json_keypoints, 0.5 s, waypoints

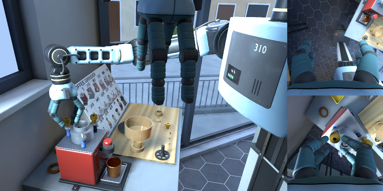R 603 -206 229, -4 9 -99, -91 -41 0, 30, tips 18 -23 131, 19 23 131, -19 24 131, -19 -23 131. L 383 152 506, 0 0 -100, 0 -100 0, 112, tips 19 66 131, 19 -66 131, -19 -66 131, -19 66 131. Base. Camera 460 435 605, -17 -89 -42, -98 17 3
{"right": {"points": [607.7, -217.1, 348.6, 625.4, -195.7, 229.2, 579.7, -216.1, 229.2], "thumb": [18.0, -23.1, 131.2], "index": [18.6, 23.2, 130.9], "middle": [-18.6, 23.5, 131.0], "ring": [-18.6, -23.3, 130.8]}, "left": {"points": [383.0, 152.4, 626.0, 382.9, 86.4, 506.0, 382.7, 218.1, 505.9], "thumb": [18.6, 66.1, 131.0], "index": [18.6, -66.1, 131.1], "middle": [-18.6, -66.1, 131.1], "ring": [-18.6, 66.1, 131.0]}, "base": [0.0, 0.0, 0.000]}

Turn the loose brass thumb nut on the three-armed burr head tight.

{"right": {"points": [604.4, -222.6, 348.8, 589.5, -199.0, 229.4, 594.8, -249.1, 229.5], "thumb": [18.1, -22.7, 131.2], "index": [18.6, 21.8, 130.7], "middle": [-18.6, 23.1, 131.0], "ring": [-18.6, -23.1, 130.8]}, "left": {"points": [383.1, 152.9, 625.9, 383.1, 86.9, 506.0, 382.9, 218.6, 505.9]}, "base": [0.7, 0.4, 0.000]}
